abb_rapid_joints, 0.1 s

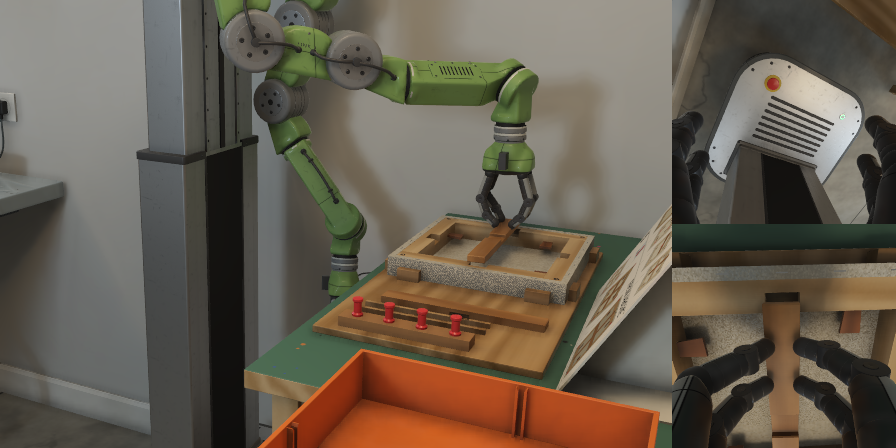R joints -37 11 56 21 31 -105 71, 493 109 900, 4 -1 -100, 100 0 4, 14, tips 18 -14 146, 18 15 146, -18 15 146, -18 -17 146. L joints -2 -25 -6 70 27 -43 117, 138 154 570, 6 -17 -98, 43 -89 18, 126, tips 18 74 147, 18 -74 147, -18 -74 147, -18 74 147. Torso joints 806. Base. Camera 815 -1371 1308, -40 87 -28, 91 42 2
T_ROB_R: MoveAbsJ [-37.4,11.3,56.2,21.0,31.5,-105.0,70.9], vmax, fine, tool0;
T_ROB_R: g_MoveTo 13.7;
T_ROB_R: Set_thumb [18.4,-14.4,145.8];
T_ROB_R: Set_index [18.4,15.4,146.1];
T_ROB_R: Set_middle [-18.4,15.4,146.0];
T_ROB_R: Set_ring [-18.4,-17.2,146.4];
T_ROB_L: MoveAbsJ [-2.5,-24.5,-6.1,70.2,27.1,-42.6,116.6], vmax, fine, tool0;
T_ROB_L: g_MoveTo 126.1;
T_ROB_L: Set_thumb [18.4,74.0,146.6];
T_ROB_L: Set_index [18.4,-74.1,146.5];
T_ROB_L: Set_middle [-18.4,-74.1,146.5];
T_ROB_L: Set_ring [-18.4,74.0,146.6];
Set_torso [806.0];
Set_base [0.0,0.0,0.0];

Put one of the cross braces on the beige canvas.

T_ROB_R: MoveAbsJ [-39.5,7.9,57.4,24.2,26.2,-102.2,71.9], vmax, fine, tool0;
T_ROB_R: g_MoveTo 0.0;
T_ROB_R: Set_thumb [18.4,6.1,135.3];
T_ROB_R: Set_index [18.4,-15.2,129.6];
T_ROB_R: Set_middle [-18.4,-15.6,129.0];
T_ROB_R: Set_ring [-18.4,14.3,129.9];
T_ROB_L: Set_ring [-18.4,74.1,146.5];
